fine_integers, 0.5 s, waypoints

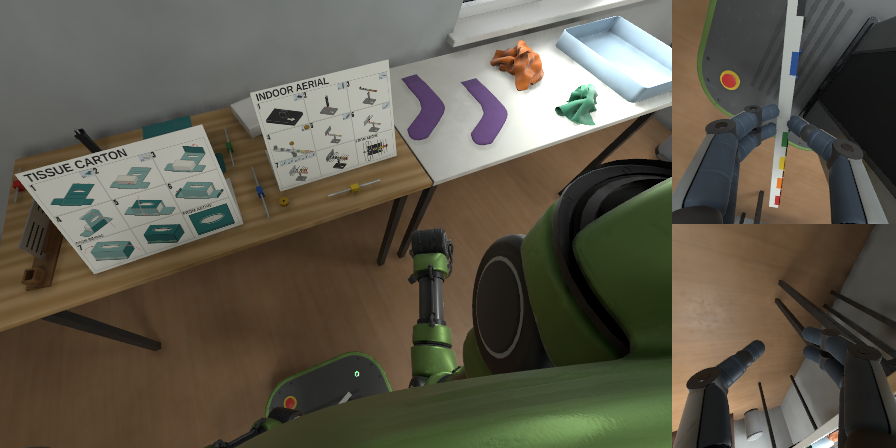R 344 -414 690, 41 -18 -89, 88 33 34, 42, tips 0 -30 145, 12 29 147, -12 29 147. L 28 78 445, 0 0 -100, -91 -43 0, 8, tips 0 12 144, 12 -13 146, -12 -13 146. Base. Camera 93 -25 1567, 47 -18 -86, -36 -93 0
34429,-41404,68973,15872,21625,1422,4176,0,-3017,14535,1151,2868,14674,-1152,2868,14674,2822,7795,44455,26485,-16823,30,812,0,1193,14415,1152,-1320,14637,-1152,-1338,14607,0,0,0

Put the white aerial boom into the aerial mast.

34473,-41395,81539,15869,21624,1423,4229,0,-3043,14540,1152,2877,14697,-1152,2877,14697,2822,7827,57047,26484,-16823,41,0,0,-588,13532,1152,307,13903,-1152,210,13958,-11,-4,-1
